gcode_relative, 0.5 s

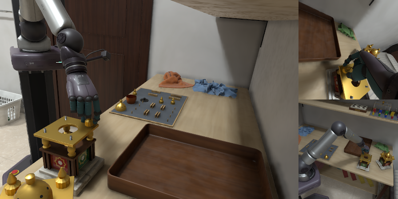R 705 59 174, 1 0 -100, 100 0 1, 1, tips 2 35 124, 29 59 125, 7 45 70, -10 42 62, -21 41 55. Camera 1263 -112 472, -77 52 -37, 53 84 8

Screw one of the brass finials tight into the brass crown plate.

G91 G1 X0.0 Y0.0 Z0.0 A0.0 B0.0 C0.0 S0.0
M100 (thumb) 6.4 -0.1 -1.0
M100 (index) -4.2 0.6 -1.1
